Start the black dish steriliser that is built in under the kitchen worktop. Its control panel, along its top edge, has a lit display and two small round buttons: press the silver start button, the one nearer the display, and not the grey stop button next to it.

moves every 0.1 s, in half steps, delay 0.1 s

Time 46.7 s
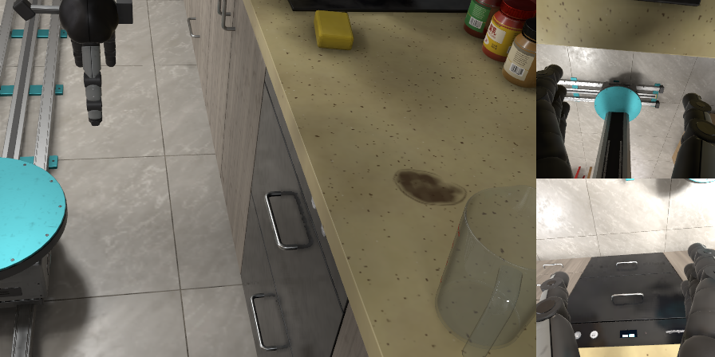C541 R450636449500600500481500598126t500425645i523574647m500574647r477574647e393546398 L498615566500600500519500402126t500576645i523426647m500426647r477426647e443574626

hold
Rt500507503i500496502m500496502r500496502
Rt500532510i500481507m500481507r500481507
Rt500566508i500458510m500458510r500458510
Rt500592493i500447507m500447507r500447507
Rt500592475i500451502m500451502r500451502
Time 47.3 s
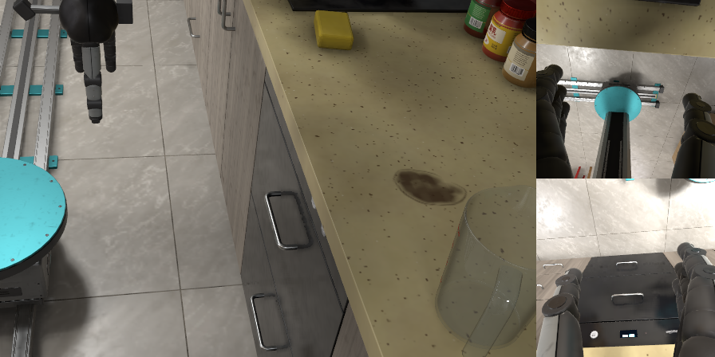C541 R450636449500600500481500598091t500448653i523557653m500557653r477557653e393546398 L498615566500600500519500402126t500576645i523426647m500426647r477426647e443574626

Rt500565473i500469499m500469499r500469499
Rt500531484i500494500m500494500r500494500
Rt500513492i500497499m500491499r500497499
Rt500504496i500494492m500473488r500494492
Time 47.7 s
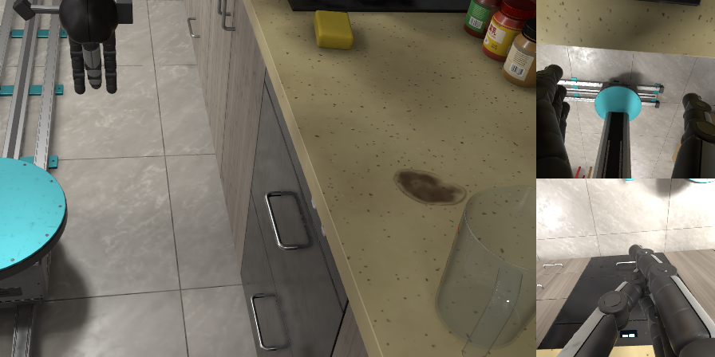C541 R450636449500600500481500598000t500519644i523513656m500530658r477513656e393546398 L498615566500600500519500402126t500576645i523426647m500426647r477426647e443574626

Rt500492500i500492473m500477473r500492473
Rt500485500i500496458m500480456r500496458
Rt500485500i500504463m500487458r500504463
Rt500481503i500509480m500483465r500509480
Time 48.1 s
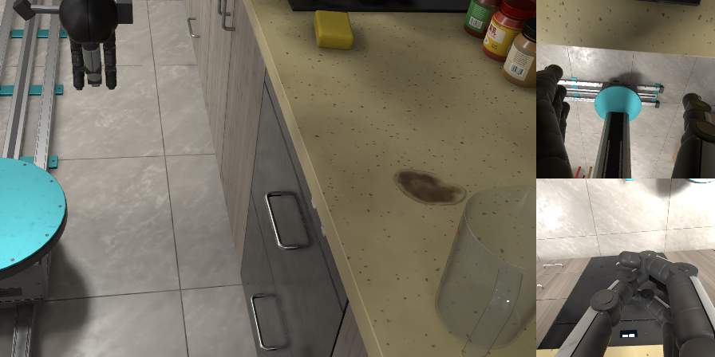C541 R450636449500600500481500598000t500517641i523501631m500527645r477501631e393546398 L498615566500600500519500402126t500576645i523426647m500426647r477426647e443574626

Ri500506494m500497486r500506494
Ri500505497m500502496r500505497
Rt500500498m500501497
R510504498500500496500t500498501i500502498r500502498
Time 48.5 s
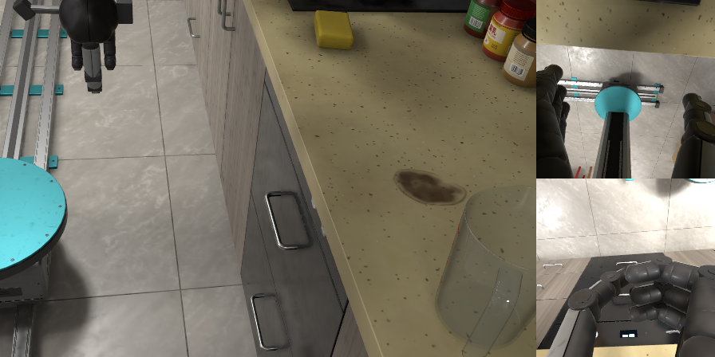C541 R450636449500600500481500598000t500500644i523509611m500512612r477509611e393546398 L498615566500600500519500402126t500576645i523426647m500426647r477426647e443574626

R525510492500500487500t500499501
R543518488500500478500t500500501
R557524484499500470500m500499500
R566526480499500465500t500501501
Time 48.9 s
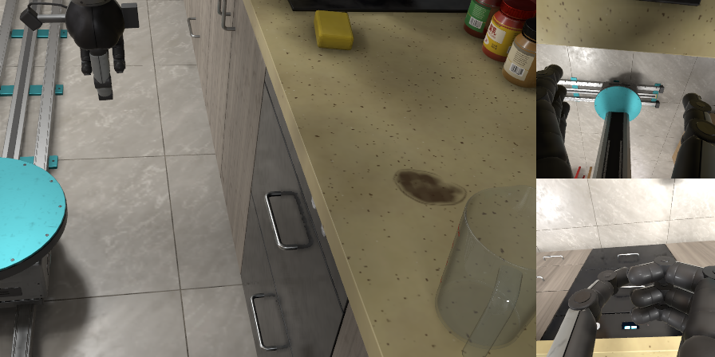C541 R456638448509600500481501598000t500499644i523511609m500512609r477511609e393547397 L498615566500600500519500402126t500576645i523426647m500426647r477426647e443574626

R568526481501500464500
R568526481501500464500
R568528481498500463500
R568528481498502463500
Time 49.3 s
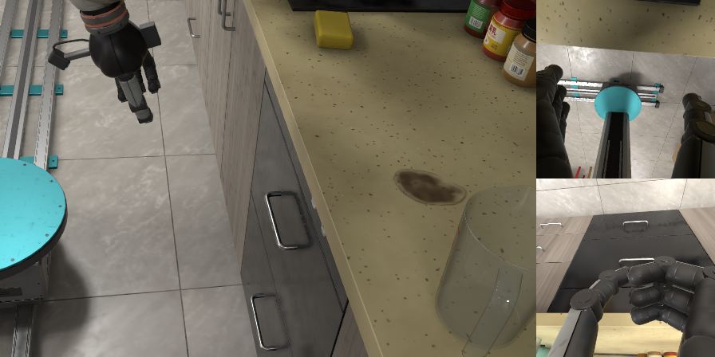C541 R471644443534594500482506598000t500500645i523511609m500512609r477511609e394553395 L498615566500600500519500402126t500576645i523426647m500426647r477426647e443574626

R568528481500502462500
R568528481500500462500
R567528479498500463500
R568528481498500463500
